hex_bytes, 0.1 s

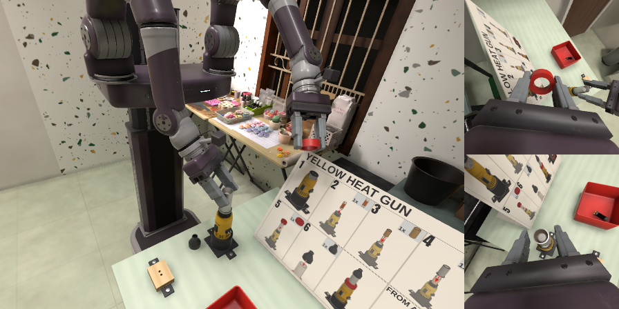R 27 377 430, 64 73 -25, -36 0 -93, 51. L 208 240 472, 3 70 -71, -100 0 -5, 45. Base. Camera 1363, 5 52 85, 99 -10 0

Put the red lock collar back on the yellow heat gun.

8847FC7758008008007547F48C38387F1735819A0C800800800
